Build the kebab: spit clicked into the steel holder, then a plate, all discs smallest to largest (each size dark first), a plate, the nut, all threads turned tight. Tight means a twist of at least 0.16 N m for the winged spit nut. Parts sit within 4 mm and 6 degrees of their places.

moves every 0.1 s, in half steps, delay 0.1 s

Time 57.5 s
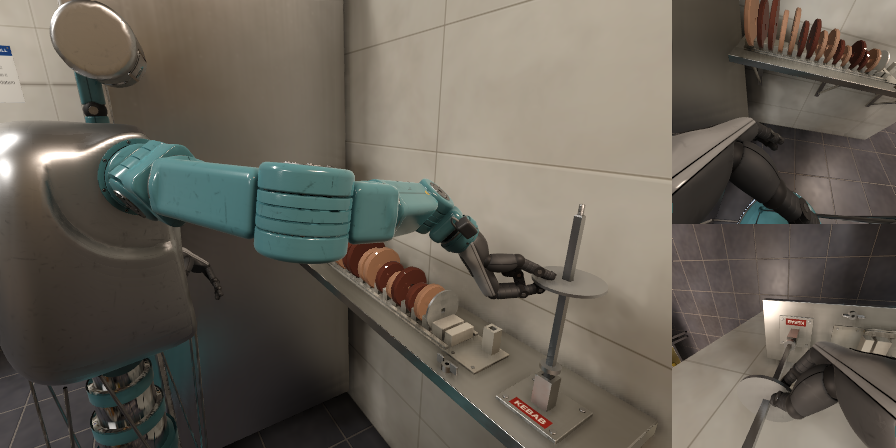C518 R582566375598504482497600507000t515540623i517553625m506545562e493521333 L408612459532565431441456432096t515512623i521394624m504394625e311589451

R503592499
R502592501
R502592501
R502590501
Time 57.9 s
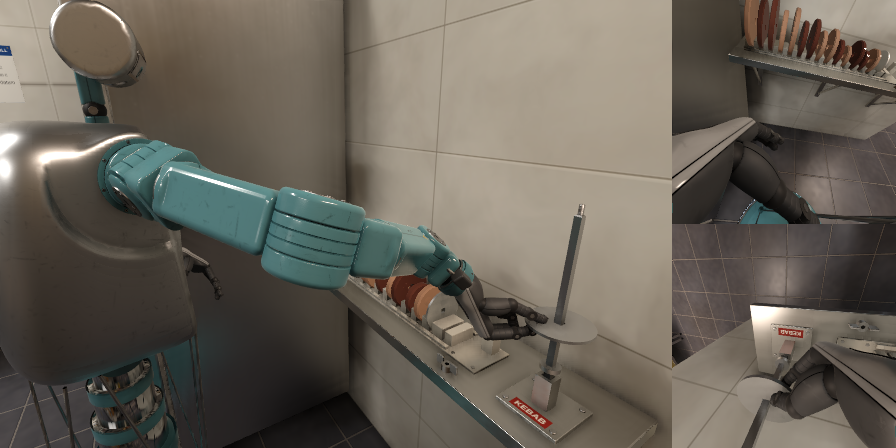C518 R582586375598504482497600507000t515540624i517553625m506545562e495530336 L408612459532565431441456432096t515512623i521394624m504394625e311589451

R502582501
R500562500
R502538501
R502518501
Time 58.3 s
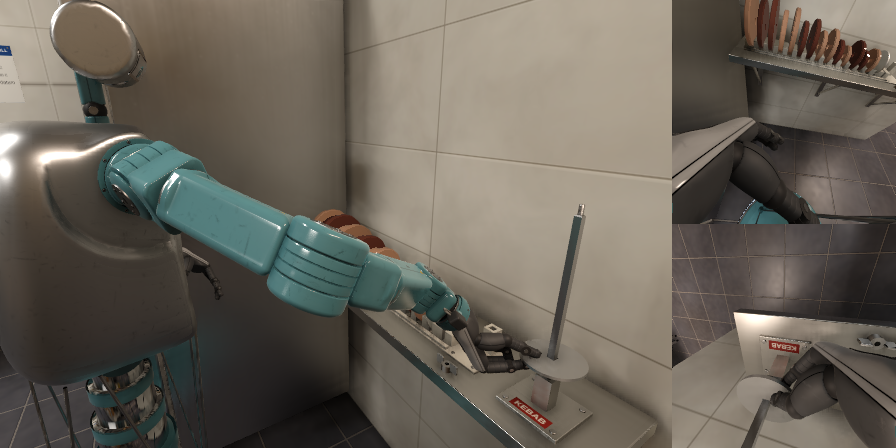C518 R582601375598504482497600507000t515540623i517553625m506545562e495539339 L408612459532565431441456432096t515512623i521394624m504394625e311589451

hold
hold
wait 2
Re496508498
Re493518497
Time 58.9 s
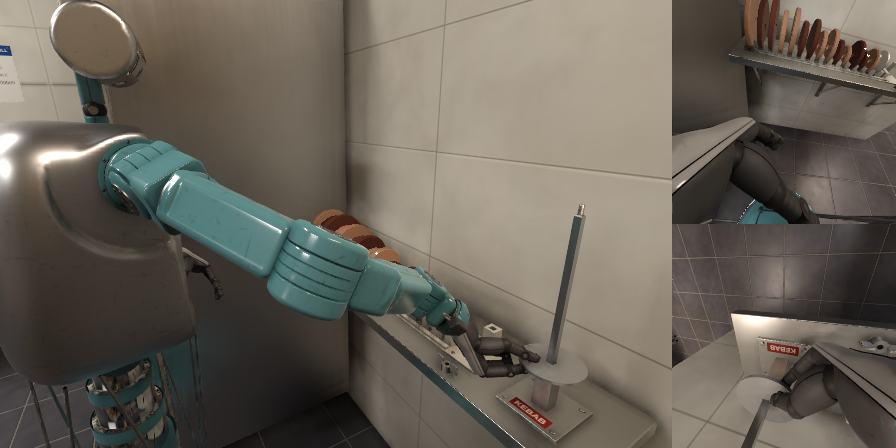C518 R582603375598504482497600506000t515540624i517553625m506545562e495541340 L408612459532565431441456432096t515512623i521394624m504394625e311589451

Re489522495
Re487526494
Re485530495
Re484534497
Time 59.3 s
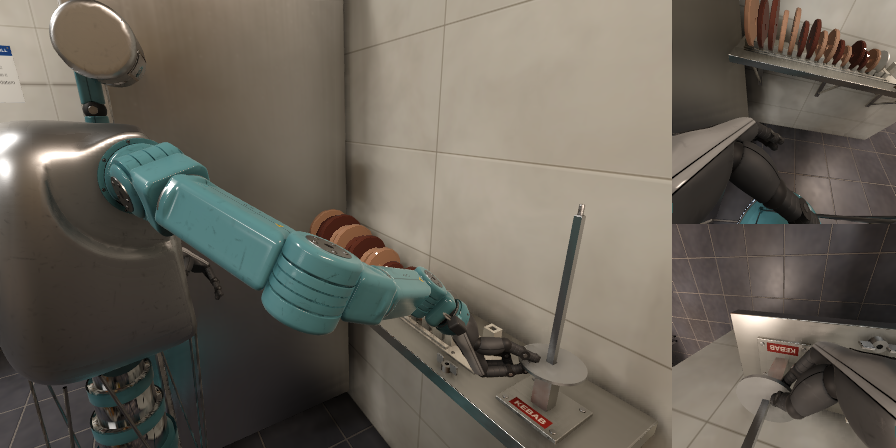C518 R582603375598504482497600507000t515540624i517553625m506545562e493545339 L408612459532565431441456432096t515512623i521394624m504394625e311589451

Re481538498
Re478542499
Re477546503
Re478544506
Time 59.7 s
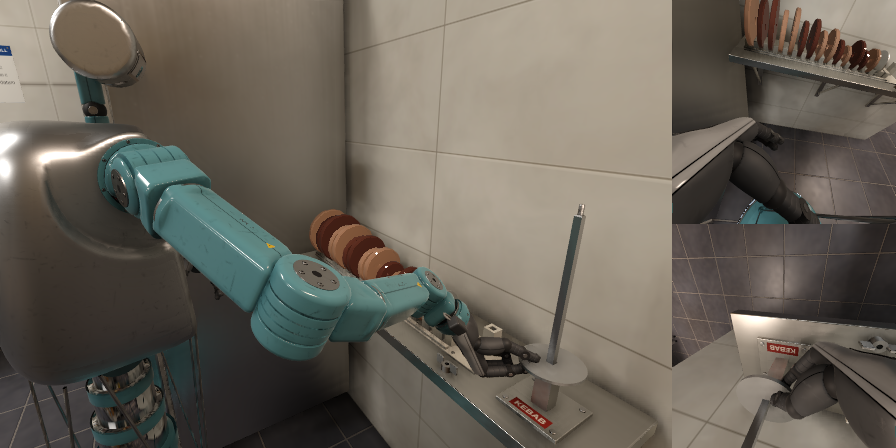C518 R582603375598504482497600507000t515540624i517553625m506545562e489552339 L408612459532565431441456432096t515512623i521394624m504394625e311589451

hold
Re494514504
hold
hold
